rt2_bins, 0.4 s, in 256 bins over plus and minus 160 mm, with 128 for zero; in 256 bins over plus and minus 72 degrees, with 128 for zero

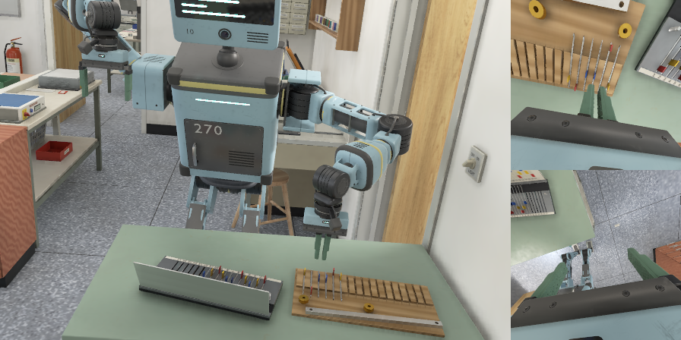R 364 -292 1171, 0 0 -100, 0 -100 0, 110. L 507 335 836, -1 0 -100, -4 -100 0, 8. Base. Camera 1640 227 1477, -93 -7 -35, -10 99 8

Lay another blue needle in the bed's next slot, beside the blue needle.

0 128 128 128 128 128 128 0 125 142 107 128 128 128 234 128 128 128
